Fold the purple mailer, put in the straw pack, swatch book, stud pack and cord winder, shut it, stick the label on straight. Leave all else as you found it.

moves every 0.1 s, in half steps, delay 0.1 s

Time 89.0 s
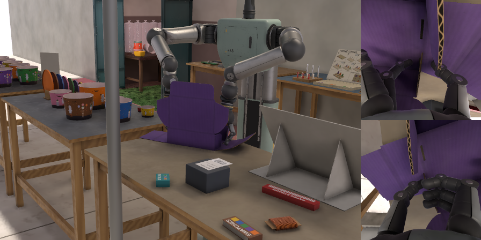C515 R490648751502600493579494439000t500502644i523511608m500512608r477510609e468544819 L546652721483597483589508455038t500531645i523397629m500475646r477402633e620548712

Rt500501500 L498486499t500501500r500495496
Rt500500499 L499468502t500499500
Rt500499500 L500448503t500497500r500494494
L501436506t500496500r500497497
L503430502t500496500r500497497
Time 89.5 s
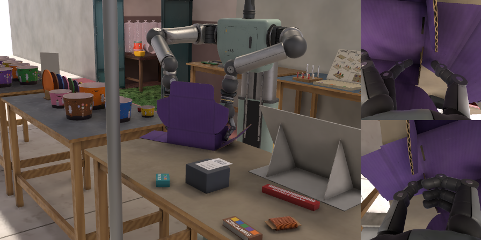C515 R490648751502600493579494439000t500501644i523511608m500512608r477510609e468544819 L546643721483597483589508455038t500531645i523397629m500475646r477400631e622544711

Rr500506509 L521424496505502509500e555450494
Rt500499501 L548424487515506524500e635458495
Rr500505509 L573428481520510536500
L587446479521510539500
L590458476519508537500
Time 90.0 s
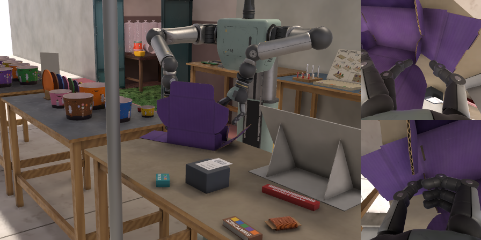C515 R490648751502600493579494439000t500500645i523511608m500512608r477511608e468544819 L558624719464593494583529452035t500527645i523397629m500475646r477399631e648535711

L595470475520510536500
L604480474522510540500
L591488477519508537500
L551496486511504521500
L511500496504502505500
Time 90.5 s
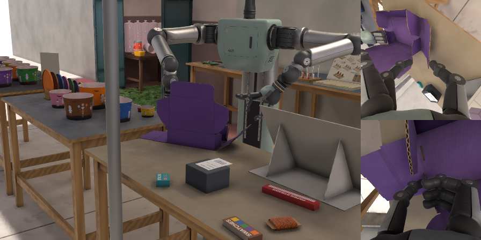C515 R490648751502600493579494439000t500500645i523511608m500512608r477510608e468544819 L582617713435575513563563454035t500527645i523397629m500475646r477399631e694542733

hold
Rr500506510
hold
hold
L496502499
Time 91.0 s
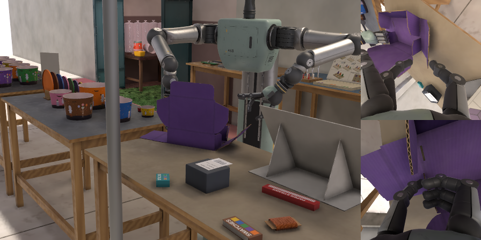C515 R490648751502600493579494439000t500500645i523511608m500512608r477510608e468544819 L582617713435574514563563454035t500527645i523397629m500475646r477399631e695543735

hold
hold
hold
L447514513492496481500
L397526522481492463500
